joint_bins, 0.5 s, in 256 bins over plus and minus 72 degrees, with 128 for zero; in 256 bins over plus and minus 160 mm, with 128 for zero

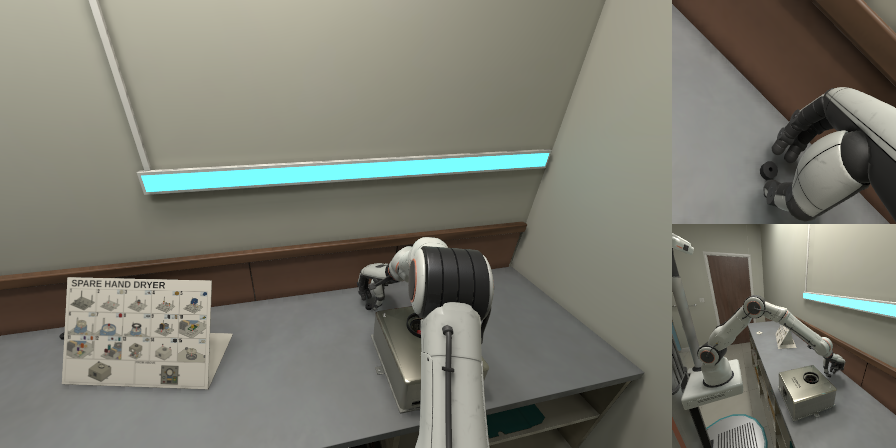R joints 22 40 88 43 32 -84, 759 -178 45, 5 1 -100, 98 21 5, 36, tips 21 38 176, 33 95 178, 9 95 177, -14 57 94, -30 55 85. Torso joints 541. Base. Camera 31 134 776, 86 -21 -47, -24 -97 0

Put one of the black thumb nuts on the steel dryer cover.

127 132 128 135 125 122 68 128 128 128 128 128 128 128 128 128 128 128 128 128 128 128 128 128 128 128
